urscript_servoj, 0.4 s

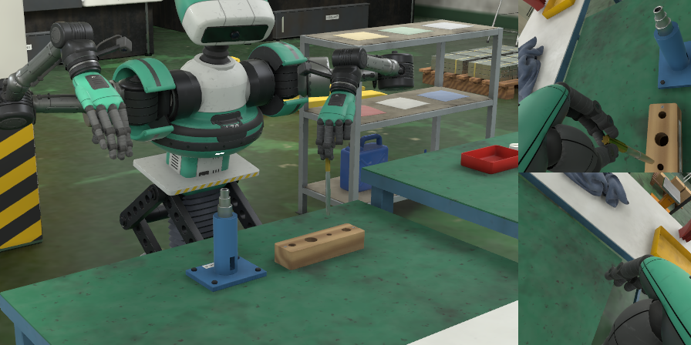R joints 94 103 -48 110 -82 85 -170, 406 -468 1102, 0 0 -100, 100 0 0, 96, tips 15 -12 123, 21 106 124, 4 106 125, -13 107 122, -28 104 102. L joints 106 53 -75 122 93 -68 13, 441 50 1002, 0 0 -100, -53 85 0, 3, tips 15 -38 124, 24 -57 126, 6 -55 125, -10 -42 56, -22 -42 51. Torso joints 181. Camera 1819 -1198 1534, -76 58 -30, 61 79 0
servoj([1.6431, 1.7995, -0.8335, 1.9143, -1.4294, 1.4899, -2.9704]) # right
rq_move(0) # right
set_thumb([0.015, -0.012, 0.123]) # right
set_index([0.021, 0.106, 0.124]) # right
set_middle([0.004, 0.106, 0.125]) # right
set_ring([-0.013, 0.107, 0.122]) # right
set_little([-0.028, 0.104, 0.102]) # right
servoj([1.8430, 0.9197, -1.3129, 2.1245, 1.6317, -1.1821, 0.2351]) # left
rq_move(248) # left
set_thumb([0.015, -0.038, 0.124]) # left
set_index([0.024, -0.057, 0.126]) # left
set_middle([0.006, -0.055, 0.125]) # left
set_ring([-0.010, -0.042, 0.056]) # left
set_little([-0.022, -0.042, 0.051]) # left
set_torso([0.181])

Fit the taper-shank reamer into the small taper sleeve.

servoj([1.6445, 1.7993, -0.8310, 1.9123, -1.4282, 1.4926, -2.9716]) # right
servoj([1.8878, 0.7283, -1.2808, 1.9911, 1.7522, -1.2017, 0.1021]) # left
rq_move(255) # left
set_thumb([0.016, -0.049, 0.120]) # left
set_index([0.022, -0.050, 0.123]) # left
set_middle([0.006, -0.051, 0.123]) # left
set_ring([-0.011, -0.041, 0.057]) # left
set_little([-0.021, -0.041, 0.052]) # left
set_torso([0.180])
